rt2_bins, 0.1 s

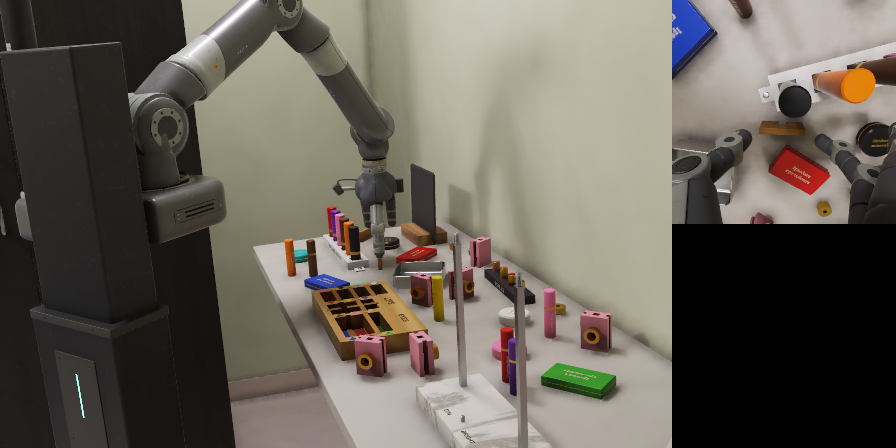R 664 -72 62, 2 2 -100, 84 54 2, 81, tips 0 -54 176, 30 125 157, 0 51 178, -30 125 156. Base. Camera -909 -1161 593, 77 59 -24, 59 -80 -8

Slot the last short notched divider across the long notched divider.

0 127 128 125 127 128 128 119 128 128 128 128 128 128 128 128 128 128 128 128 128 128 128
